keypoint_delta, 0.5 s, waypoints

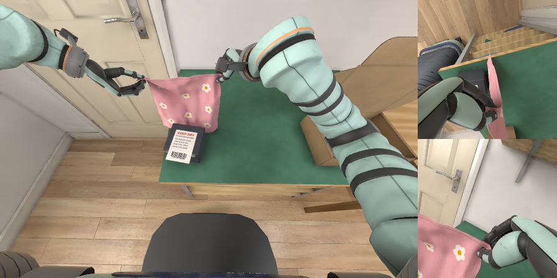R 27 247 336, -42 89 20, 2 -21 98, 0, tips 14 37 103, 18 48 104, 4 40 104. L -188 249 338, 89 16 43, 0 -94 34, 0, tips 12 -36 103, 18 -45 104, 3 -44 104. Base. Camera 482, 0 86 50, 100 0 0

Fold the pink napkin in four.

R502529571499500500500500500t500507497i499496498m500497498 L501528571500502500500502499t502493497i499506498m500501500 B500500500
